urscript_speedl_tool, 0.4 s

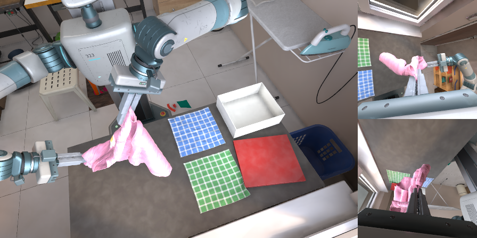R -375 707 292, 63 69 35, -43 -6 90, 3. L -197 508 326, -49 83 -26, -76 -56 -33, 3. Base. Camera 1048, -6 85 53, 100 7 0

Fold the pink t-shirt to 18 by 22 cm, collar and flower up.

speedl(in_tool([-0.013, -0.004, -0.071, 0.18, 0.39, 0.02]), a=5) # right
rq_move(255) # right
speedl(in_tool([0.016, -0.026, 0.019, -0.08, 0.00, -0.64]), a=5) # left
rq_move(255) # left
set_base([0.000, 0.000, 0.000])
